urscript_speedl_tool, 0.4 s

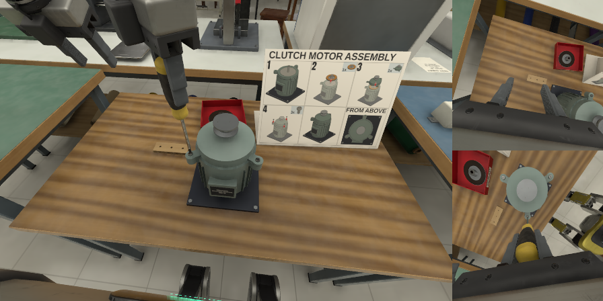R -79 157 246, 0 100 0, 59 0 -81, 29. L -272 171 384, 3 91 40, 100 0 -8, 56. Base. Head 6 51. Camera 489, 0 78 63, 100 0 0

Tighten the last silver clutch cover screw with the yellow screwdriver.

speedl(in_tool([0.000, 0.000, -0.002, -0.01, -0.01, -2.07]), a=5) # right
rq_move(254) # right
speedl(in_tool([0.000, 0.000, 0.000, 0.00, 0.00, 0.00]), a=5) # left
rq_move(124) # left
set_base([0.000, 0.000, 0.000])
set_head([0.00, 0.00])
